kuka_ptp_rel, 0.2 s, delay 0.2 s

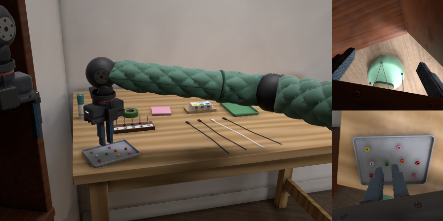R joints 75 39 -72 91 78 -98 54, 859 -199 852, 0 -1 -100, -7 -100 1, 16. L joints 98 43 -86 110 99 -97 68, 717 140 1021, 0 0 -100, 0 -100 0, 110. Torso joints 556. Camera 118 369 1311, 62 -70 -37, -75 -67 1

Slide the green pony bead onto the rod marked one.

R: PTP_REL {A1 -0.11, A2 -0.04, A3 -0.04, A4 -0.09, A5 -0.10, A6 0.12, A7 -0.06}
